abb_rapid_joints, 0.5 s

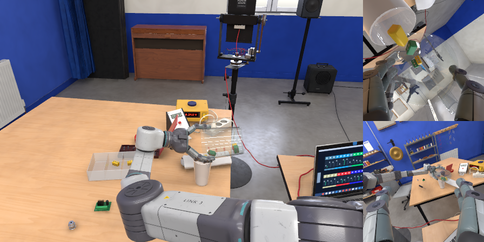R joints 38 39 -20 120 -72 57 -117, 467 -32 395, 12 99 -12, 95 -14 -27, 126, tips 0 -75 146, 12 74 147, -12 74 147. L joints 53 65 -54 59 -23 75 -54, 651 431 193, 36 -90 -24, 77 14 63, 109, tips 0 62 146, 12 -65 147, -12 -62 147. Torso joints 197. Camera -198 423 740, 87 11 -47, 13 -99 0
T_ROB_R: MoveAbsJ [38.3,39.0,-19.9,119.8,-71.6,56.9,-116.7], vmax, fine, tool0;
T_ROB_R: g_MoveTo 126.1;
T_ROB_R: Set_thumb [0.0,-74.9,145.6];
T_ROB_R: Set_index [11.5,73.6,146.7];
T_ROB_R: Set_middle [-11.5,73.6,146.7];
T_ROB_L: MoveAbsJ [53.2,64.6,-53.7,58.7,-22.7,75.4,-54.2], vmax, fine, tool0;
T_ROB_L: g_MoveTo 108.7;
T_ROB_L: Set_thumb [0.0,62.4,146.1];
T_ROB_L: Set_index [11.5,-64.7,146.7];
T_ROB_L: Set_middle [-11.5,-62.1,146.8];
Set_torso [197.3];

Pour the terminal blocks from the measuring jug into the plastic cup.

T_ROB_L: MoveAbsJ [52.6,63.8,-53.3,57.3,-21.2,76.7,-54.8], vmax, fine, tool0;
T_ROB_L: g_MoveTo 94.0;
T_ROB_L: Set_thumb [0.0,28.3,146.2];
T_ROB_L: Set_index [11.5,-36.8,149.0];
T_ROB_L: Set_middle [-11.5,-32.1,147.8];
